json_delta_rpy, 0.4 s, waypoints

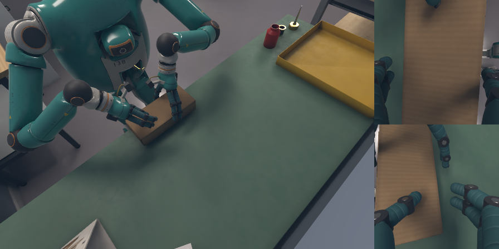R 406 -127 105, 40 54 -74, 92 -16 37, 42, tips 0 -31 146, 12 28 147, -12 27 147. L 388 -36 55, 16 -36 -92, -97 9 -21, 126, tips 0 76 145, 12 -72 147, -12 -72 147. Base. Camera 812 -307 716, -40 35 -85, 72 69 -6

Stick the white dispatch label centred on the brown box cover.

{"right": {"position": {"x": 99.4, "y": -62.8, "z": 4.6}, "rotation": {"roll": -10.9, "pitch": -12.8, "yaw": -16.8}, "grip": 0.32, "thumb": {"thumb_x": 0.0, "thumb_y": 1.9, "thumb_z": 0.0}, "index": {"index_x": 0.0, "index_y": -0.3, "index_z": 0.1}, "middle": {"middle_x": 0.0, "middle_y": 0.3, "middle_z": 0.1}}, "left": {"position": {"x": 18.7, "y": 55.1, "z": 55.9}, "rotation": {"roll": -4.1, "pitch": 4.5, "yaw": -0.6}, "thumb": {"thumb_x": 0.0, "thumb_y": -0.4, "thumb_z": 0.3}, "index": {"index_x": 0.0, "index_y": -1.9, "index_z": -0.7}, "middle": {"middle_x": 0.0, "middle_y": -1.8, "middle_z": -0.1}}, "base": {"forward": -0.2, "left": 0.0, "turn_left": 0.0}}
